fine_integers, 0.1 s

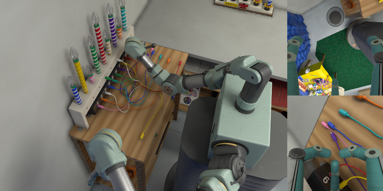R 546 -487 82, -3 -58 -82, 4 81 -58, 20, tips 0 -18 133, 15 9 132, -16 9 133. L 401 332 362, 0 0 -100, 0 -100 0, 142, tips 0 82 147, 71 -41 147, -71 -41 147. Base. Camera 192 618 1303, 18 -55 -82, -96 -27 -3
54617,-48728,8172,-828,-29739,9489,1960,0,-1789,13290,1531,877,13248,-1568,856,13253,40065,33218,36240,-31414,-2,24,14210,0,8200,14657,7109,-4105,14653,-7109,-4104,14653,0,0,0

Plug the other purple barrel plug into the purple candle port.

54678,-51974,4724,-5232,-28650,8631,1942,0,-1802,13313,1604,928,13255,-1639,909,13282,40062,33201,36246,-31405,-2,42,14210,0,8202,14656,7109,-4105,14653,-7109,-4104,14653,25,-6,2
